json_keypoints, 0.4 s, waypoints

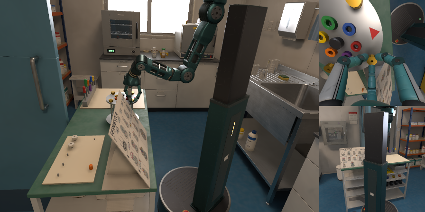R 314 339 174, 0 0 -100, -99 -17 0, 20, tips 0 -18 152, 15 9 152, -16 9 152. Base. Camera -578 985 655, 65 -63 -43, -68 -73 5
{"arm": {"points": [314.4, 339.0, 294.1, 333.3, 342.4, 174.0, 294.4, 335.7, 174.2], "thumb": [0.0, -18.3, 152.0], "index": [15.5, 8.9, 152.2], "middle": [-15.6, 9.0, 151.5]}, "base": [0.0, 0.0, 0.000]}

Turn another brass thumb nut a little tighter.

{"arm": {"points": [313.4, 338.9, 294.7, 323.1, 332.2, 174.7, 302.5, 345.1, 174.7], "thumb": [0.0, 4.1, 139.7], "index": [-13.1, -8.1, 131.6], "middle": [11.1, -6.1, 132.9]}}
